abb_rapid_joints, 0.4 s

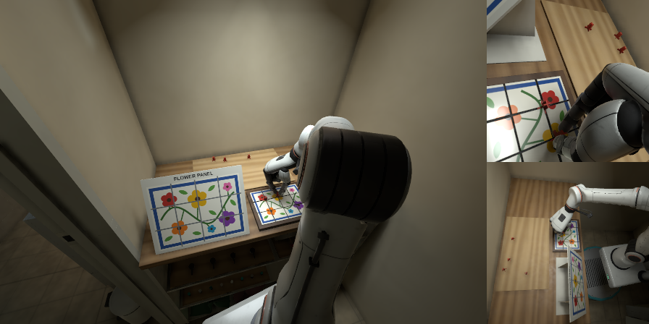R joints 40 8 113 14 66 -109, 472 -232 921, -14 -10 -98, 82 55 -17, 0, tips 22 52 176, 24 78 179, 9 64 89, -14 61 79, -31 60 72. Torso joints 438. Base. Camera 20 122 1517, 72 -30 -62, -39 -92 0
MoveAbsJ [40.3,7.5,112.6,13.6,66.0,-109.3], vmax, fine, tool0;
g_MoveTo 0.0;
Set_thumb [21.6,52.2,176.2];
Set_index [23.6,78.1,178.6];
Set_middle [9.0,64.1,89.2];
Set_ring [-14.2,61.2,79.3];
Set_little [-31.3,59.6,71.9];
Set_torso [438.1];
Set_base [0.0,0.0,0.0];

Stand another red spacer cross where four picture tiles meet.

MoveAbsJ [42.0,7.2,114.8,18.0,64.1,-112.2], vmax, fine, tool0;
Set_thumb [23.6,64.2,172.2];
Set_index [25.4,65.5,174.3];
Set_middle [9.0,64.5,89.0];
Set_ring [-14.4,61.6,79.0];
Set_little [-30.7,59.6,72.0];
